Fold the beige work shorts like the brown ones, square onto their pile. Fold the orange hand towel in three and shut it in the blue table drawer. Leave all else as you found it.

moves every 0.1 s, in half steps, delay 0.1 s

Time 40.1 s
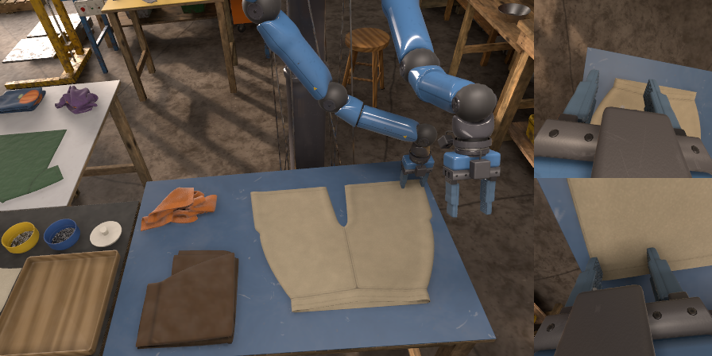C545 R607770502500600500400500495060e535686526 L592671388502587450400500495060e588644493

hold
R500502500
R500504500
R500504500
R500506500
hold
R500504500
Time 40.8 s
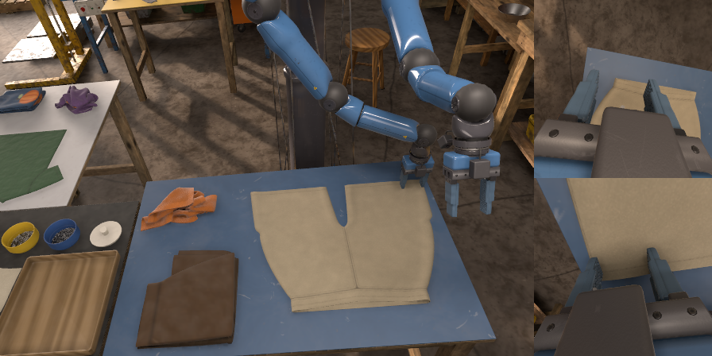C545 R607770502500600500400500495060e535686526 L592671388502587450400500495060e588644493

hold
R500504500500500500500
hold
hold
R500504500500500500500
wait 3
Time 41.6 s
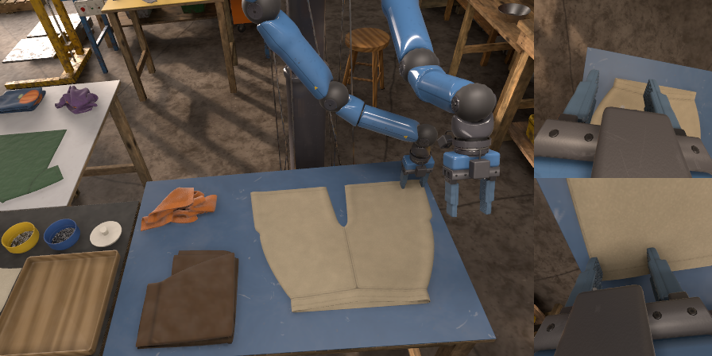C545 R607770502500600500400500495060e536685526 L592671388502587450400500495060e588644493

R499506502
R497506501500500500493
R494504501
R493506500500500500490
R491506499500500500490
R490506500500500500490
R490506500
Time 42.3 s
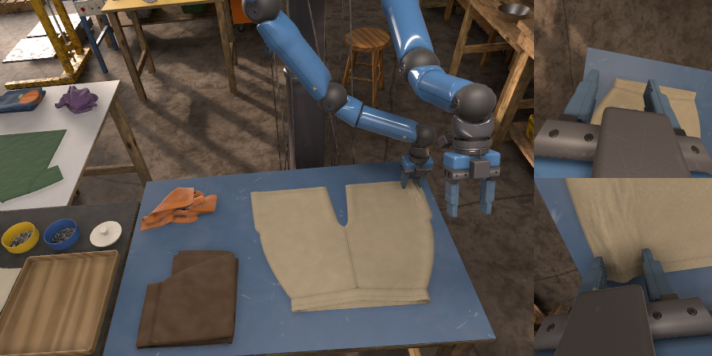C545 R606770501500600500400500495040e534687526 L592671388502587450400500495060e588644493

R492506502500500500490
R490506500500500500490
R490508500500500500494
R490506500
R490506500502500501493
